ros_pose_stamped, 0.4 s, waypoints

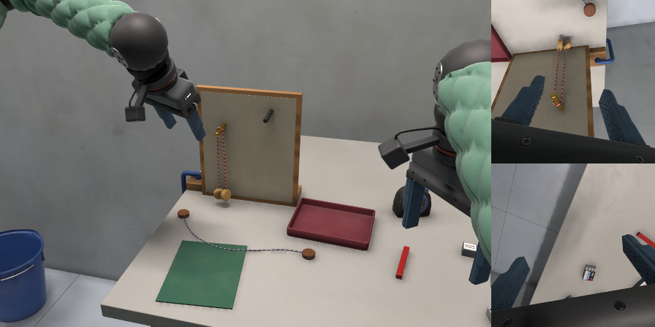R 807 -155 203, 0 0 -100, 0 100 0, 110. L 599 305 216, 37 32 -87, -53 84 8, 65. Camera 404 -519 565, 32 83 -45, 93 -37 -1
right_pose: {position: {x: 0.8069, y: -0.1550, z: 0.2032}, orientation: {x: 0.000, y: -1.000, z: 0.001, w: 0.001}}
right_gripper: {position: 0.1100}
left_pose: {position: {x: 0.5993, y: 0.3045, z: 0.2161}, orientation: {x: -0.259, y: 0.932, z: 0.107, w: 0.229}}
left_gripper: {position: 0.0652}

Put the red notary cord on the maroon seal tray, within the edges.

right_pose: {position: {x: 0.8071, y: -0.1560, z: 0.2026}, orientation: {x: 0.000, y: -1.000, z: 0.001, w: 0.001}}
left_pose: {position: {x: 0.6142, y: 0.2622, z: 0.1587}, orientation: {x: -0.390, y: 0.837, z: 0.163, w: 0.348}}
left_gripper: {position: 0.0552}
